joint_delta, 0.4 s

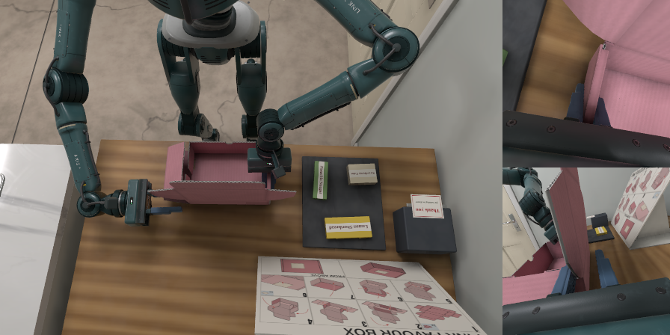R joints 51 20 -59 44 -34 75 -106, 547 -27 109, -8 100 -3, 100 8 2, 29. L joints 81 47 -113 112 -138 60 -93, 472 201 24, 45 2 -89, 5 -100 1, 9. Torso joints 470. Base. Camera 724 186 920, -32 -4 -95, -5 100 -3

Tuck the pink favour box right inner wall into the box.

R521558500498465584421509 L498495503494499511517491 B500500500
